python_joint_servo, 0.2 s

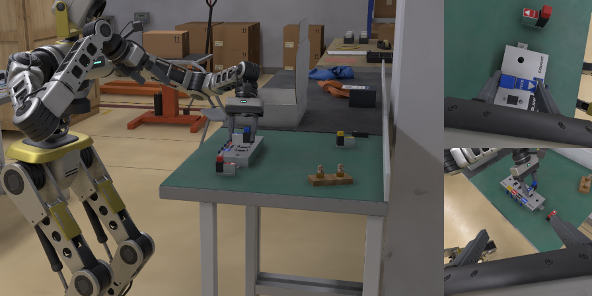R joints 67 43 -36 134 -94 84 12, 361 -58 1064, 35 66 -67, 92 -37 12, 110. L joints 59 33 -46 81 -102 88 -42, 540 141 871, 10 -46 -88, -98 -21 0, 56. Torso joints 338. Base. Camera 1277 -1478 1340, -43 86 -27, 90 44 -1
right.servo_j([1.178, 0.752, -0.627, 2.345, -1.638, 1.462, 0.205])
right.gripper.move(0.110)
left.servo_j([1.035, 0.575, -0.808, 1.416, -1.772, 1.541, -0.729])
left.gripper.move(0.056)
torso.move(0.338)
base.move(0.000, 0.000, 0.000)

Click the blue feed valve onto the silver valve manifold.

left.servo_j([1.018, 0.578, -0.812, 1.419, -1.778, 1.525, -0.735])
left.gripper.move(0.046)
